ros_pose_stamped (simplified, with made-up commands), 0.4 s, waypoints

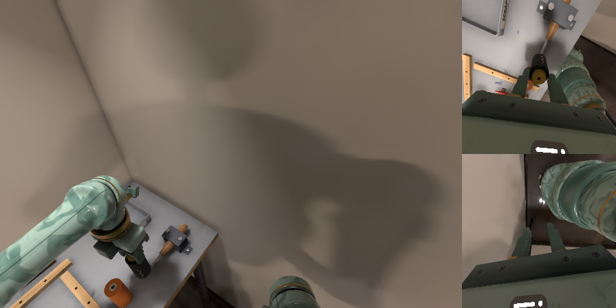R 213 -120 872, 1 0 -100, -94 34 -1, 33. L 367 209 989, 0 0 -100, -44 -90 0, 37. Base. Camera 112 -7 1518, 74 -6 -66, -8 -100 0
right_pose: {position: {x: 0.2134, y: -0.1200, z: 0.8724}, orientation: {x: -0.573, y: 0.820, z: -0.005, w: 0.004}}
right_gripper: {position: 0.0326}
left_pose: {position: {x: 0.3673, y: 0.2091, z: 0.9895}, orientation: {x: -0.974, y: 0.228, z: -0.001, w: 0.002}}
left_gripper: {position: 0.0369}
base: {forward: 0.0000, left: 0.0000, turn_left: 0.000}

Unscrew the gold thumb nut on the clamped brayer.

left_pose: {position: {x: 0.3675, y: 0.2099, z: 0.9895}, orientation: {x: -0.826, y: 0.563, z: 0.000, w: 0.002}}
left_gripper: {position: 0.0000}
base: {forward: 0.0000, left: -0.0001, turn_left: 0.000}
